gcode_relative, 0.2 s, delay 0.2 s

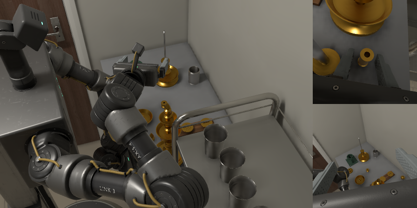R 392 -90 1433, 51 79 -35, 85 -53 5, 110. L 366 -18 785, 74 -6 -67, -8 -100 0, 40. Base. Camera 177 -844 2112, 20 64 -74, 94 -35 -5

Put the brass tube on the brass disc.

T2 G91 G1 X0.0 Y0.0 Z0.0 A0.0 B0.0 C0.0 S1.1
